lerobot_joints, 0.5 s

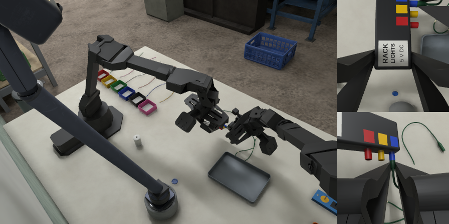R joints 52 20 101 44 29 108, 334 -6 85, 9 66 -74, 99 -2 10, 6. L joints 68 26 73 -8 82 -112, 264 38 121, 12 7 -99, -1 -100 -8, 43. Camera -201 -368 789, 44 58 -69, 72 -68 -11
{"right_j1.pos": 52.2, "right_j2.pos": 19.9, "right_j3.pos": 100.7, "right_j4.pos": 44.0, "right_j5.pos": 28.7, "right_j6.pos": 107.6, "right_grip.pos": 9, "left_j1.pos": 68.3, "left_j2.pos": 26.1, "left_j3.pos": 73.3, "left_j4.pos": -8.3, "left_j5.pos": 82.0, "left_j6.pos": -111.6, "left_grip.pos": 66}

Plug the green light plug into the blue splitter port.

{"right_j1.pos": 52.2, "right_j2.pos": 19.9, "right_j3.pos": 100.7, "right_j4.pos": 43.8, "right_j5.pos": 29.1, "right_j6.pos": 108.0, "right_grip.pos": 33, "left_j1.pos": 68.0, "left_j2.pos": 26.1, "left_j3.pos": 73.3, "left_j4.pos": -8.3, "left_j5.pos": 82.0, "left_j6.pos": -111.6, "left_grip.pos": 50}
